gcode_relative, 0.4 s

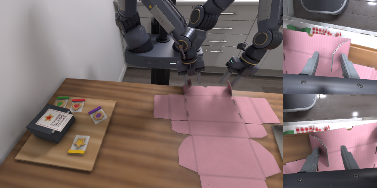R 364 142 60, 0 29 -96, 1 96 29, 46. L 364 300 60, 0 -29 -96, 0 96 -29, 46. Base. Camera 931 -27 563, -68 -10 -72, -9 99 -4

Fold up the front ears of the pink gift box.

T1 G91 G1 X-0.2 Y10.7 Z-31.9 A1.2 B0.0 C0.1 S45.9
T2 G91 G1 X-0.5 Y-10.4 Z-31.7 A-0.7 B0.2 C0.0 S45.7
